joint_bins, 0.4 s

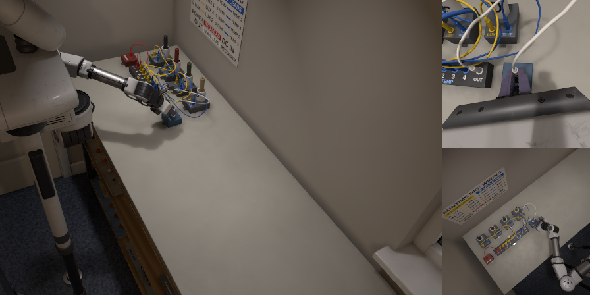R joints -93 96 104 131 -47 -55 -70, 688 211 909, 63 16 -76, 26 -97 1, 10. Torso joints 662. Base. Camera 80 -1036 2047, 42 59 -69, 86 -50 10

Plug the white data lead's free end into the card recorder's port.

129 124 132 127 134 128 127 0 128 128 128 128
